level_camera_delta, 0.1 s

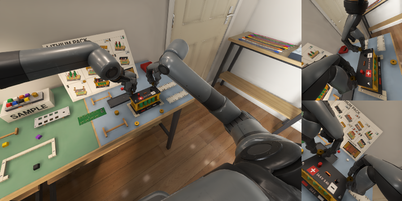R 14 393 502, 0 100 0, -62 0 79, 13, tips 17 31 123, 25 61 124, 6 59 124, -14 43 56. L -93 392 431, 0 100 0, -30 0 -95, 14, tips 16 -31 124, 25 -61 125, 6 -62 125, -14 -43 57. Base. Camera 504, 0 73 69, 100 0 0

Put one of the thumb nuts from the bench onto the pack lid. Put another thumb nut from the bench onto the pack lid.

R499506500500500500487t501509498i499495498m500495498r500500500 L501507500500500500487t501491498i500503499m500505498r500501500 B500500500
